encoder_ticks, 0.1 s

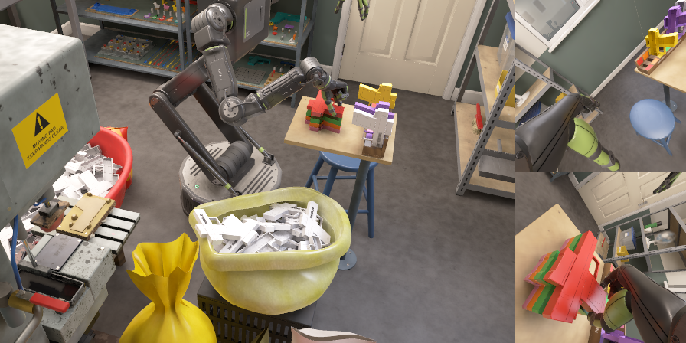R joints 39 29 -31 107 59 -78 -54, 510 -101 84, 48 -2 -88, 2 100 -1, 28, tips 15 16 124, 16 75 125, 6 44 68, -10 40 60, -21 40 55. L joints 90 89 -60 131 85 -85 42, 366 340 261, 0 0 -100, -100 0 0, 96, tips 15 12 123, 21 -106 124, 4 -106 125, -13 -107 122, -28 -104 102. Torso joints 331. Base. Camera 899 -1493 975, -34 68 -65, 88 48 4
2487,2375,1701,3271,2723,1155,1430,28,15,16,124,16,75,125,6,44,68,-10,40,60,-21,40,55,3074,3061,1368,3543,3017,1075,2530,96,15,12,123,21,-106,124,4,-106,125,-13,-107,122,-28,-104,102,331,0,0,2048

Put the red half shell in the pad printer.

2508,2374,1704,3276,2733,1135,1445,13,17,39,119,18,52,119,6,44,66,-10,40,59,-21,39,54,3074,3061,1368,3543,3017,1075,2530,96,15,12,123,21,-106,124,4,-106,125,-13,-107,122,-28,-104,102,331,0,0,2048
